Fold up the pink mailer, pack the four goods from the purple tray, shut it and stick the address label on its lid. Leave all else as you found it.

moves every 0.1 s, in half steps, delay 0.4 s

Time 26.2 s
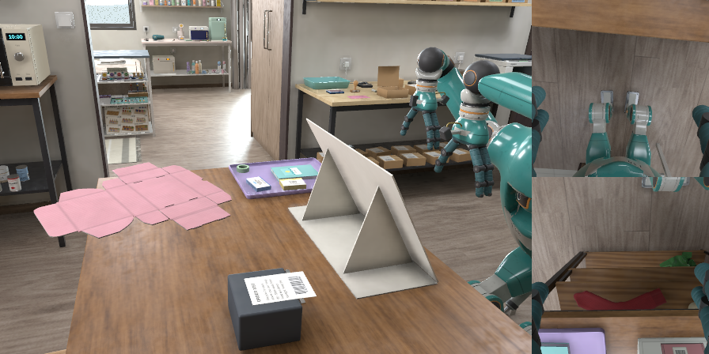C522 R619591560499600500531500405126t500425646i512574647m488574647e655546625 L616589476500600500469500595126t500575645i512426647m488426647e651547412

hold
R500496500e492504503 L500496500
R501486502e481506507 L501484502e491504501
R501472502e476498508 L503470501e488502503
R500460500e480484505 L500460500e490490504
R502450499e489470502 L500450500e494480506
R500452500501500502500e497462499 L500452500499500503500e497476507
R500458500e500462500 L500460500e499476506
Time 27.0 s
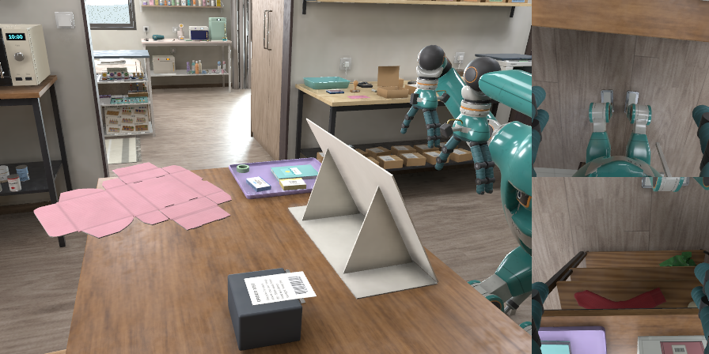C522 R619588560499600500531500405126t500425646i512574647m488574647e653547626 L617587476500600500470500595126t500575645i512426647m488426647e650547412

R500460500e503462501 L500462500e499472506
R500464500e503462501 L500462500e500472504
R500464500e504462500 L500462500e500472504
R500462500e504462500 L500464500e500472504
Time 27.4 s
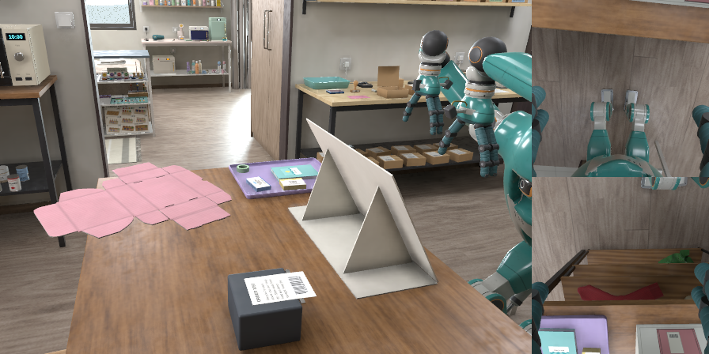C522 R620578560499600500531501405126t500425646i512574647m488574647e650541626 L617577476499600500470500595126t500575645i512426647m488426647e649544413

R500462500e507460500 L500464500e500470504
R500462500e507458500 L500462500e500470504
R499460498e506456499 L500458500e500468504
R499460498e506456499 L500460500e500468504
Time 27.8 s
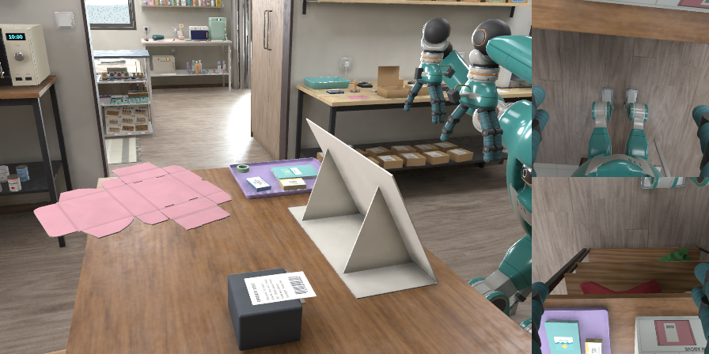C522 R620570560499600500531501405126t500425646i512574647m488574647e651532626 L617568476499600500470500595126t500575645i512426647m488426647e649538414

R500462500e507456500 L500464500e500468504
R500464500e507456500 L498466501e500470504
R499472498499500498500e506458501 L497472499e501474502
R497484499e501472502 L499486498501500497500e498488501
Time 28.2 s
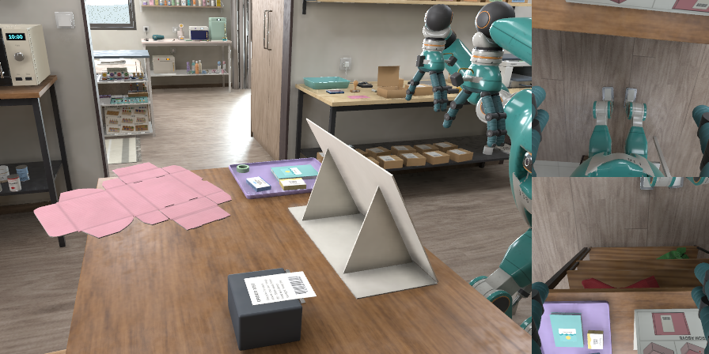C522 R620561560499600500531501405126t500425646i512574647m488574647e652523625 L617559476499600500470500595126t500575645i512426647m488426647e649531415

R497496499 L499498498e497502499
hold
hold
L501496502
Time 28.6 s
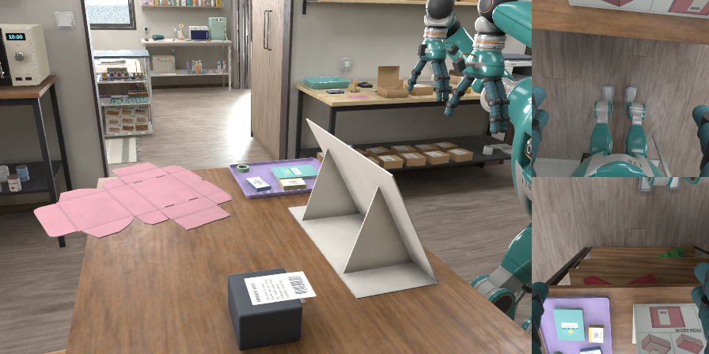C522 R620554560499600500531500405126t500425646i512574647m488574647e653513625 L616553476499600500470500595126t500575645i512426647m488426647e649525416

hold
hold
B500499500
B500498501
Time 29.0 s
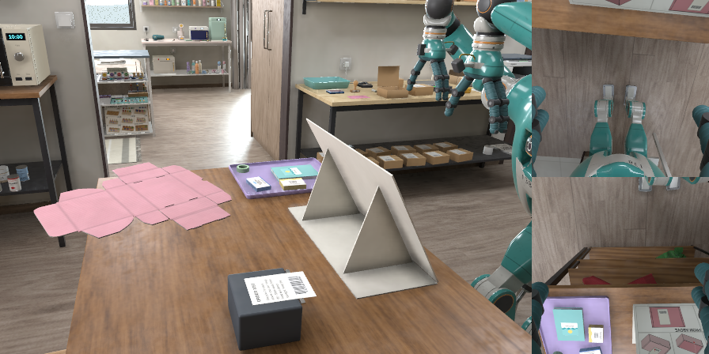C522 R619554560499600500531500405126t500425646i512574647m488574647e653512625 L616553476500600500470500595126t500575645i512426647m488426647e649525416

R501500502 B499496502
B499495502
B499493502
B499492502
B499491503
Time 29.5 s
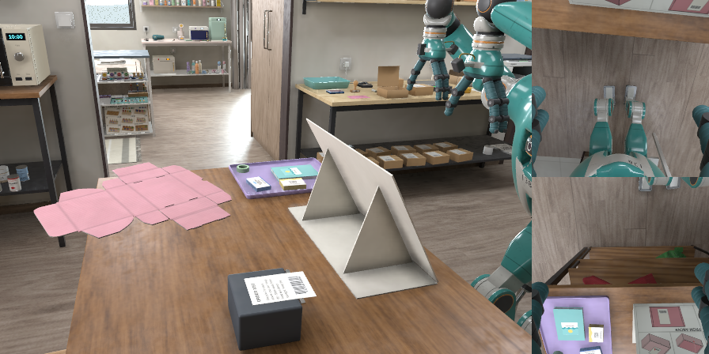C522 R619554560499600500531500405126t500425646i512574647m488574647e653512625 L616553476500600500469500595126t500575645i512426647m488426647e649525416

B499490504
B498488504
B498487505
B498486505
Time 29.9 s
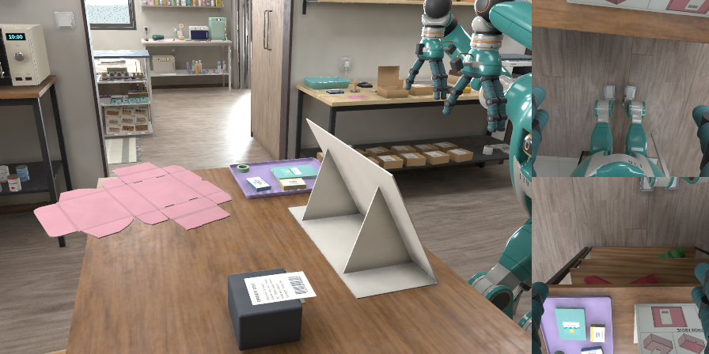C522 R618554563499600500531500405126t500425646i512574647m488574647e652512628 L616553479500600500469500595126t500575645i512426647m488426647e649525419

B498484505
B498483506
B498482507
B497480507
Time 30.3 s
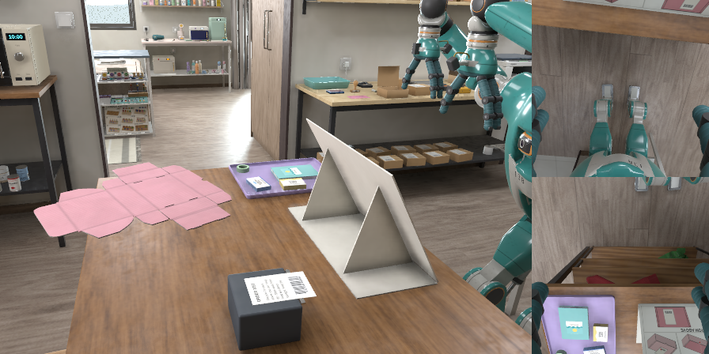C522 R617554566499600500533500405126t500425646i512574647m488574647e649512632 L616553482500600500468500595126t500575645i512426647m488426647e649525423

B497479507
B497478508
B497477508
B497476508
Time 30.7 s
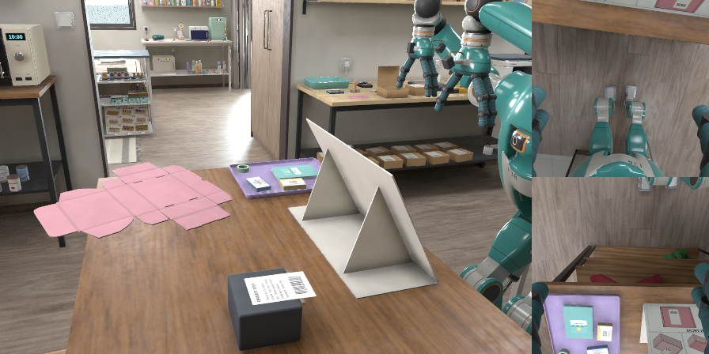C522 R615554572499600500534500406126t500425646i512574647m488574647e646512638 L615553488500600500466500594126t500575645i512426647m488426647e650525429

B496475509
B496474509
B496473509
B497472510
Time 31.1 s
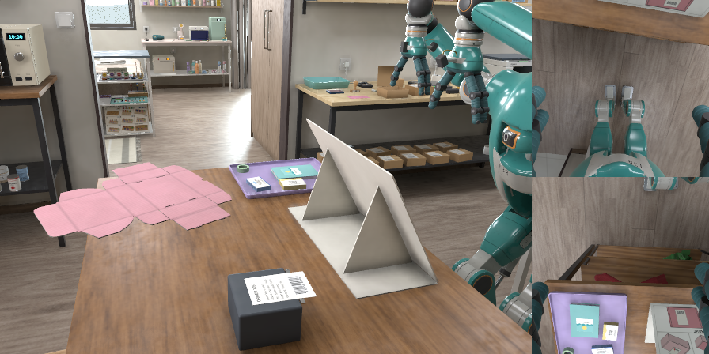C522 R612554578499600500536500407126t500425646i512574647m488574647e641512646 L614553494500600500464500593126t500575645i512426647m488426647e650525436

B497470511
B496469511
B495469511
B495468511
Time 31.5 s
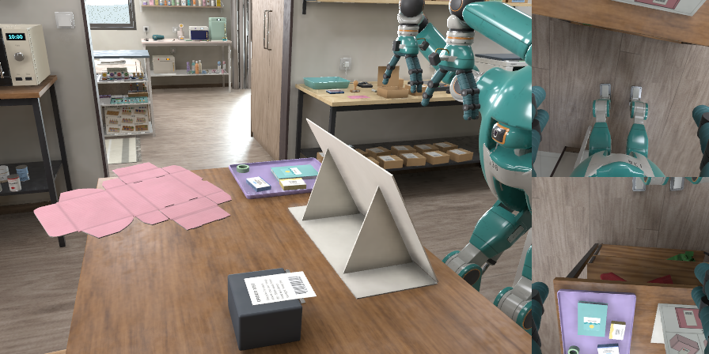C522 R608554587499600500539500408126t500425646i512574647m488574647e636512655 L612553503500600500461500592126t500575645i512426647m488426647e650525446

B496467511
B496466512
B496466512
B495465512
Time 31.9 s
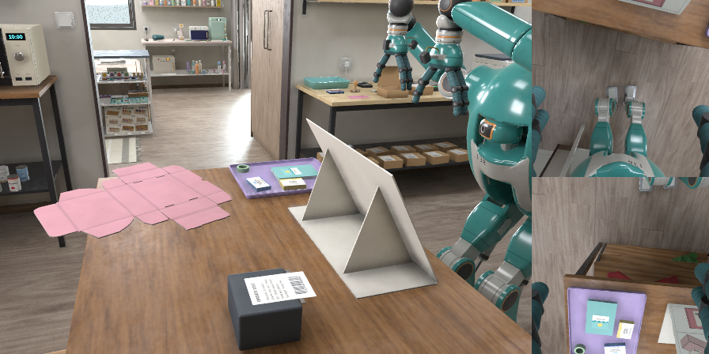C522 R603554595499600500542500409126t500425646i512574647m488574647e628512665 L610553512500600500459500591126t500575645i512426647m488426647e650525457

B495464512
B495463513
B495463514
B495463513
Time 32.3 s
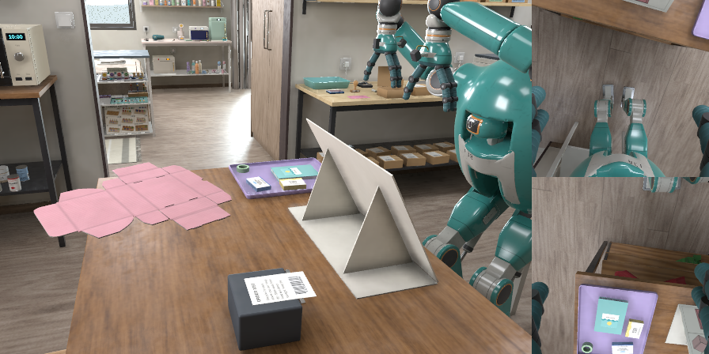C522 R597554607499600500545500411126t500425646i512574647m488574647e620512676 L607553524500600500455500589126t500575645i512426647m488426647e649525469

B495461513
B495461514
B495460514
B495460514
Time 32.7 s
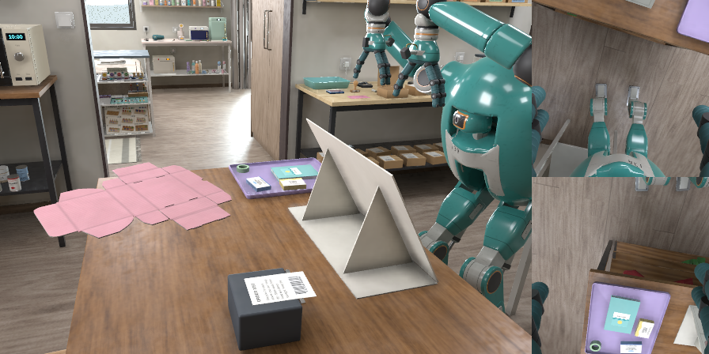C522 R590554618499600500549500413126t500425646i512574647m488574647e611512688 L604553535500600500452500587126t500575645i512426647m488426647e648525482

B495460514
B495460514
B495459514
B495459514
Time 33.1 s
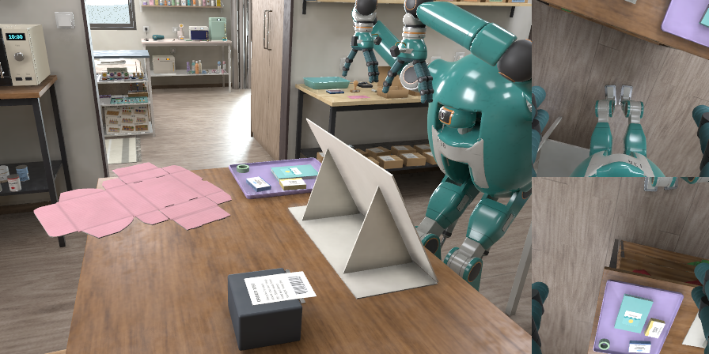C522 R583554630499600500552500415126t500425646i512574647m488574647e600512701 L600553547500600500448500585126t500575645i512426647m488426647e646525496

B495459515
B495459515
B494459514
B494459514
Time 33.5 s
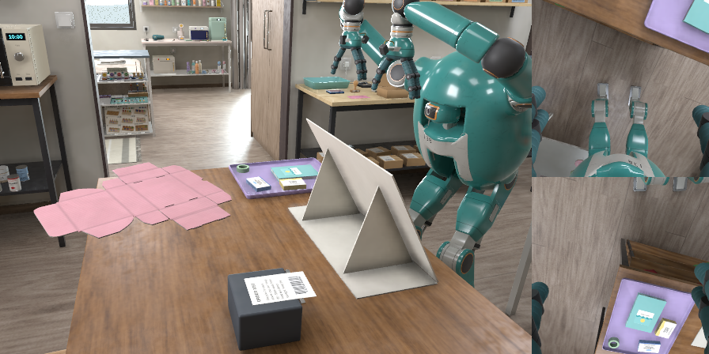C522 R575554641499600500556500417126t500425646i512574647m488574647e589512713 L595553559500600500444500583126t500575645i512426647m488426647e643525510

B495459514
B495459515
B495459515
B495459514
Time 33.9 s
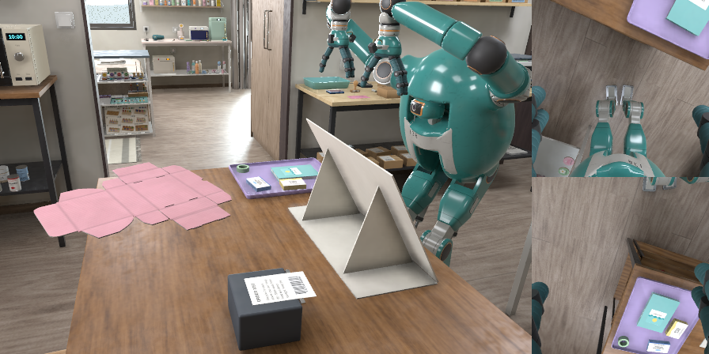C522 R566554652499600500560500420126t500425646i512574647m488574647e577512725 L590553572500600500441500580126t500575645i512426647m488426647e640525525

B495459514
B494460514
B494460514
B495460514
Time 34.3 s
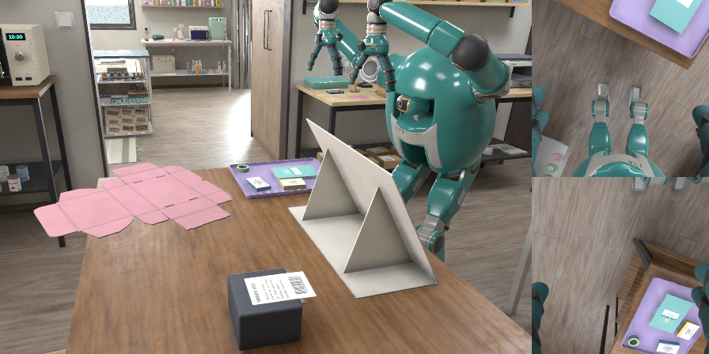C522 R556554663499600500563500422126t500425646i512574647m488574647e564512736 L584553584500600500437500578126t500575645i512426647m488426647e636525539

B495460514
B495461514
B495462513
B495462513
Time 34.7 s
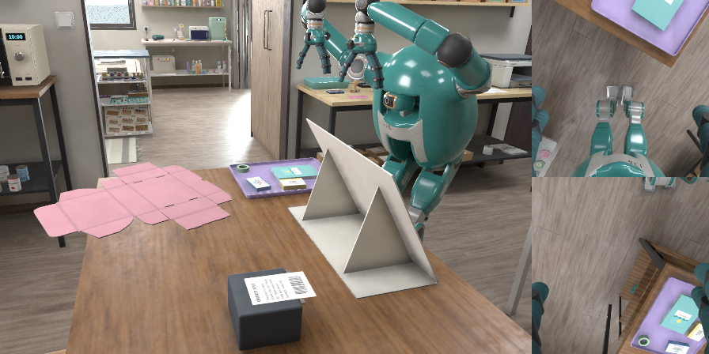C522 R548554672499600500566500425126t500425646i512574647m488574647e551512747 L578553594500600500434500575126t500575645i512426647m488426647e632525553

B495462513
B495463513
B496463513
B496464513
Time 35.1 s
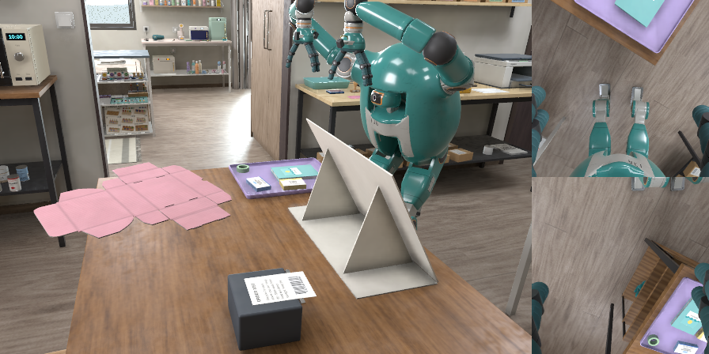C522 R538554682499600500569500428126t500425646i512574647m488574647e538512756 L571553605500600500431500572126t500575645i512426647m488426647e627525567

B495465513
B495466512
B496466511
B496467511
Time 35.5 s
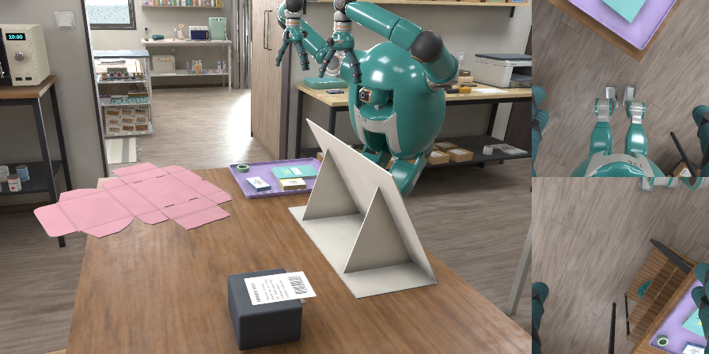C522 R527554692499600500572500431126t500425646i512574647m488574647e525512765 L564553617500600500428500569126t500575645i512426647m488426647e621525579

B496468511
B496470511
B496470511
B496471510
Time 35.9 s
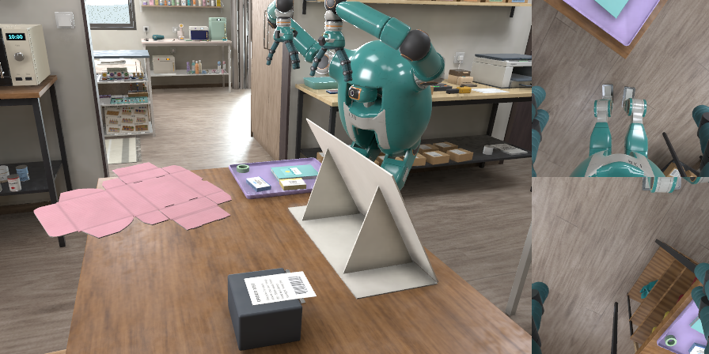C522 R519554699499600500575500433126t500425646i512574647m488574647e513512773 L558553625500600500426500567126t500575645i512426647m488426647e616525590

B496472510
B496473509
B496474509
B497475509
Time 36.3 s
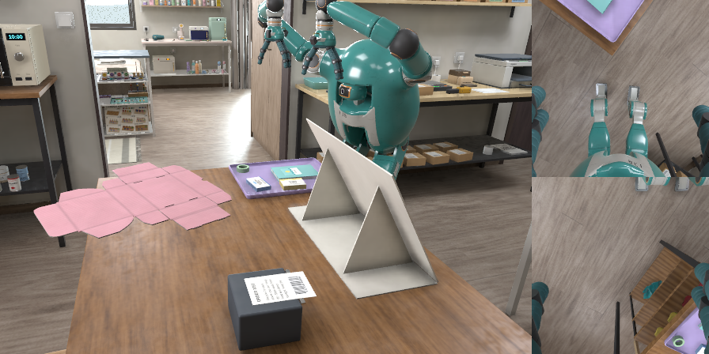C522 R510554706499600500577500436126t500425646i512574647m488574647e502512779 L552553633500600500423500564126t500575645i512426647m488426647e611525600

B497476509
B497478508
B497479507
B497480507
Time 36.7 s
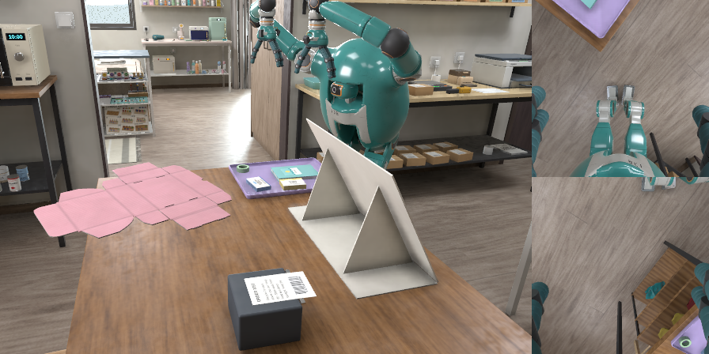C522 R501554712499600500579500438126t500425646i512574647m488574647e492512785 L546553641500600500421500562126t500575645i512426647m488426647e606525609

B498481507
B498482506
B498483506
B498485505
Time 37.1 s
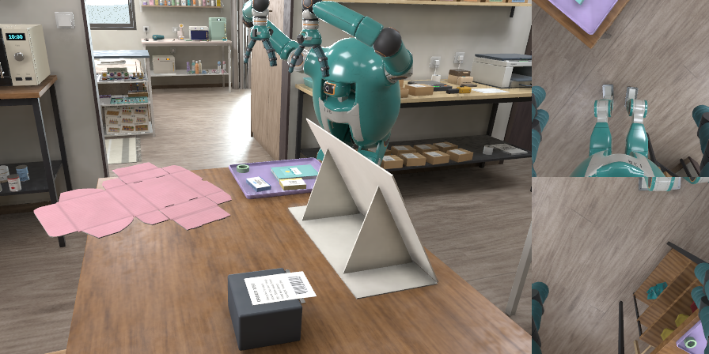C522 R494554716499600500580500440126t500425646i512574647m488574647e484512789 L541553646500600500420500560126t500575645i512426647m488426647e602525616

B498486505
B498487504
B498488504
B498490504
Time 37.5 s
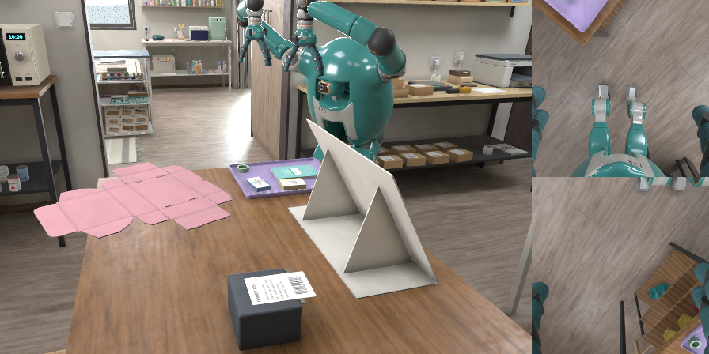C522 R489554719499600500581500442126t500425646i512574647m488574647e477512792 L537553650500600500419500558126t500575645i512426647m488426647e599525622

B499492503
B499493503
B499494502
B499495502
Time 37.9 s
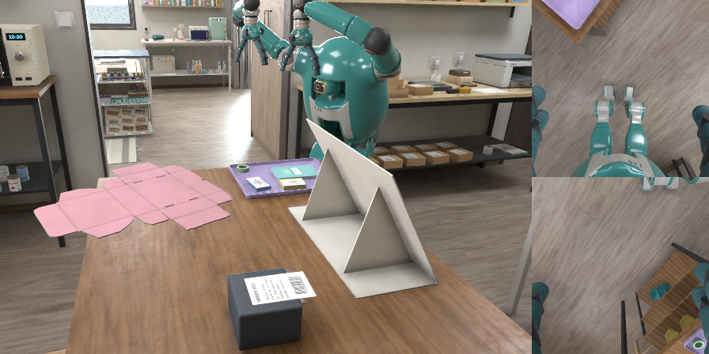C522 R485554722499600500582500443126t500425646i512574647m488574647e472512795 L534553654500600500418500557126t500575645i512426647m488426647e596525626

B500497501
B500498501
hold
B503498501
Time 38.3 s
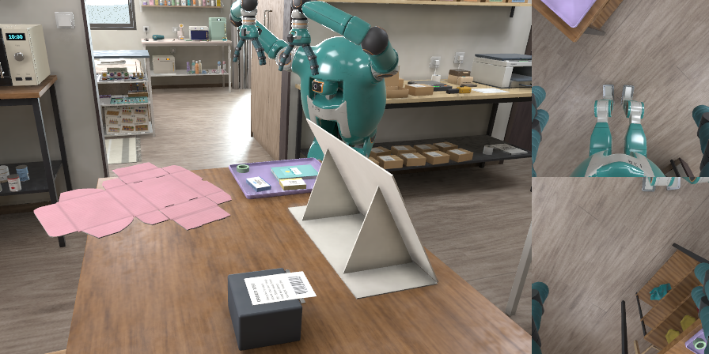C522 R483554724499600500583500444126t500425646i512574647m488574647e469512796 L532553656500600500417500556126t500575645i512426647m488426647e595525628

B507495502
B511491505
B515487507
B518484508
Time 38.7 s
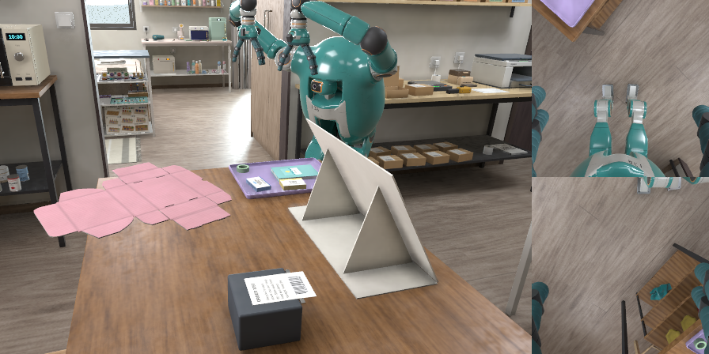C522 R482554724499600500583500444126t500425646i512574647m488574647e469512796 L532553656500600500417500556126t500575645i512426647m488426647e594525629

B522482510
B526480512
B530477513
B533474514
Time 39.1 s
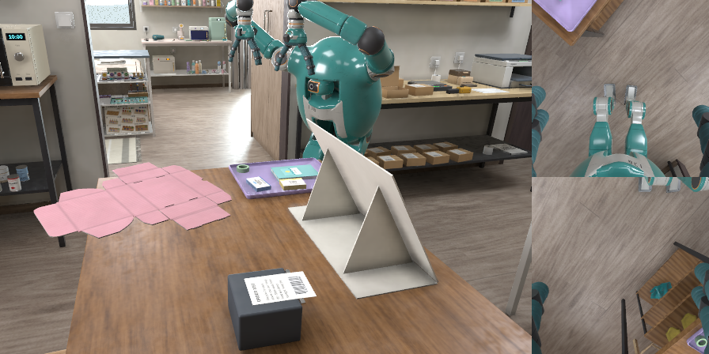C522 R477554721499600500584500445126t500425646i512574647m488574647e463512793 L528553654500600500417500555126t500575645i512426647m488426647e591525627

B535471516
B538469517
B541467519
B543466520
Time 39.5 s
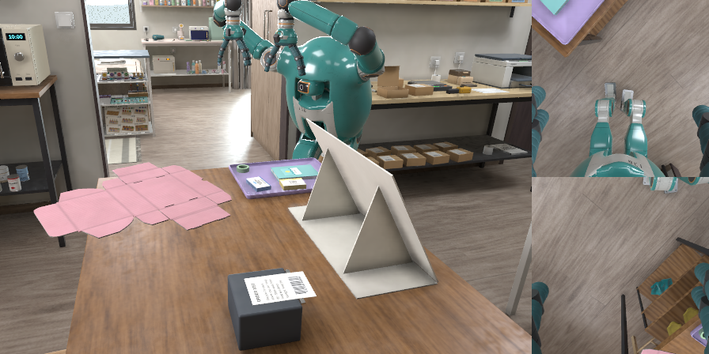C522 R467554714499600499585500448126t500425646i512574647m488574647e448512784 L519553648500600500415500553126t500575645i512426647m488426647e581525623

B545465520
B546464520
B546463521
B548462521
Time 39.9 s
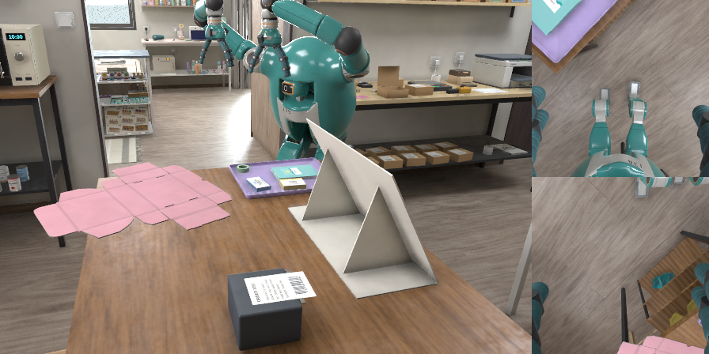C522 R449554702499600499588500452126t500425646i512574647m488574647e426512770 L505553639500600500412500548126t500575645i512426647m488426647e568525616

B548462521
B549462522
B548462522
B546463521
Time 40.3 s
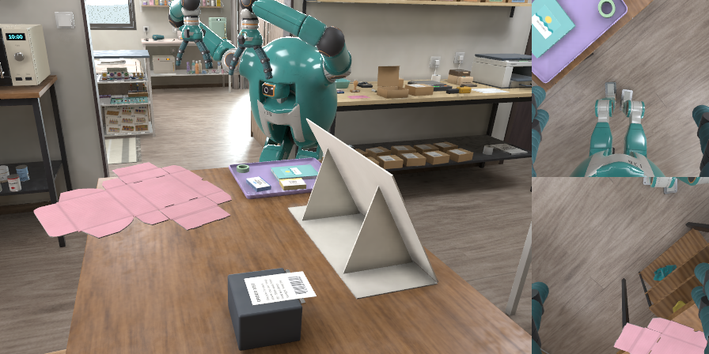C522 R428554685499600499590500457126t500425646i512574647m488574647e400512752 L488553626500600500410500543126t500575645i512426647m488426647e552525607

B545464520
B545465520
B543466519
B541468518
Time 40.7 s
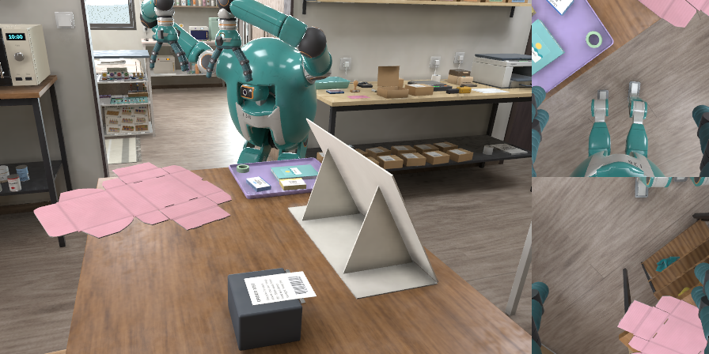C522 R407554666500600499593500464126t500425646i512574647m488574647e375512731 L470553610500600500407500537126t500575645i512426647m488426647e536525596

B538470517
B535472516
B532474515
B530476513
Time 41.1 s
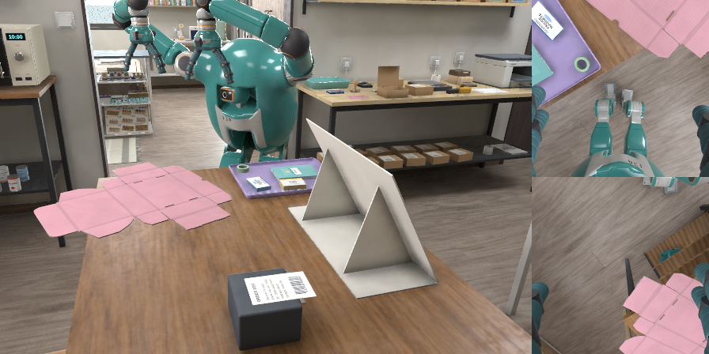C522 R389554647500600499595500469126t500425646i512574647m488574647e353512710 L455553596500600500405500531126t500575645i512426647m488426647e521525585

B526479511
B522482510
B519485509
B515488507
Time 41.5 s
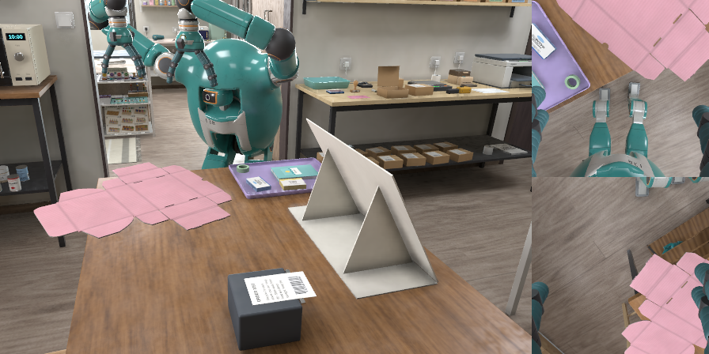C522 R373554629500600499597500475126t500425646i512574647m488574647e336512692 L442553581500600500403500526126t500575645i512426647m488426647e511525576

B511491505
B506494503
hold
hold
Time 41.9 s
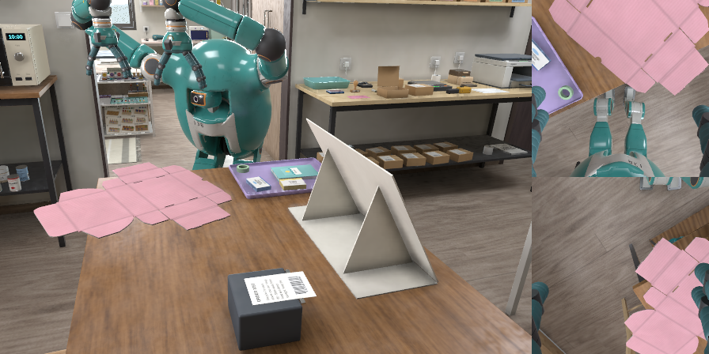C522 R364554618500600499598500478126t500425646i512574647m488574647e326512680 L435553572500600500403500522126t500575645i512426647m488426647e504525570

hold
hold
hold
hold
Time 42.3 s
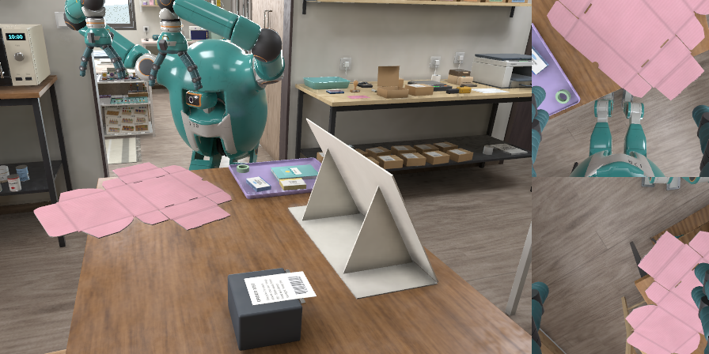C522 R361554614500600500598500479126t500425646i512574647m488574647e322512676 L433553569500600500402500521126t500575645i512426647m488426647e501525568

hold
hold
hold
hold
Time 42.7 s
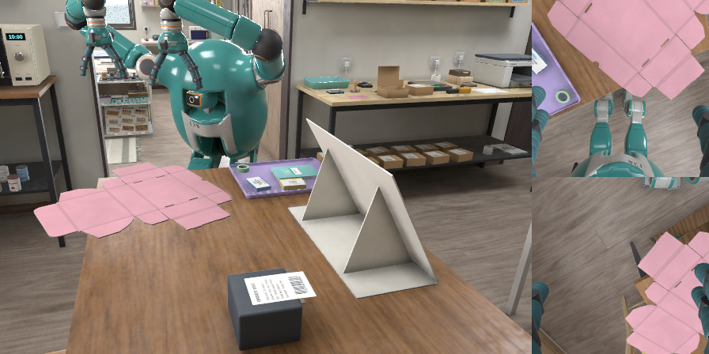C522 R362554615500600499598500479126t500425646i512574647m488574647e322512676 L433553570500600500402500521126t500575645i512426647m488426647e501525568

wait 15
Rt500504500i500496500m500496500 L495534480500512500500t500496500i500504500m500504500e507498500
Rt500512500i500488500m500488500 L489566460499526498500t500488500i500512500m500512500e510496501
L487578449499530498500t500488500i500512500m500512500e510498501
Rt500510499i500490499m500490499 L487578449500530500500t500490500i500511500m500511500e501516494
Rt500507499i500490499m500490499 L488578451498530501500t500493500i500511500m500511500
Rt500506500i500489500m500489500 L488580451498530501500t500494500i500511500m500511500
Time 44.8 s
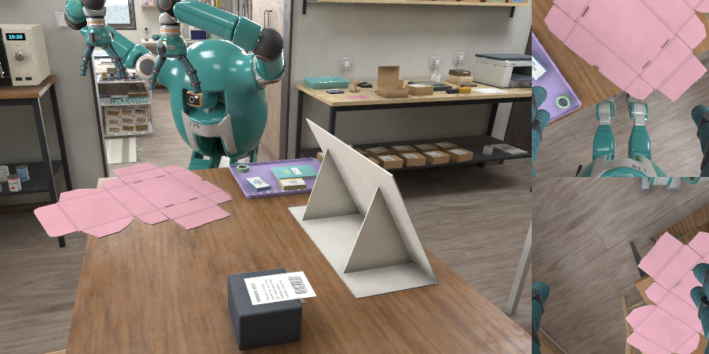C522 R362554615500600499598500479126t500427646i512571647m488571647e322512676 L432558567500600500404500528126t500573646i512429647m488429647e502525568

Rt500506500i500488500m500488500 L488578451500530500500t500494500i500511500m500511500
Rt500506500i500494500m500494500 L487578452499530498500t500494500i500510500m500510500
Rt500507500i500495500m500495500 L487578452497530499500t500493500i500504500m500504500
Rt500508500i500496500m500496500 L487578452498530501500t500492500i500504500m500504500
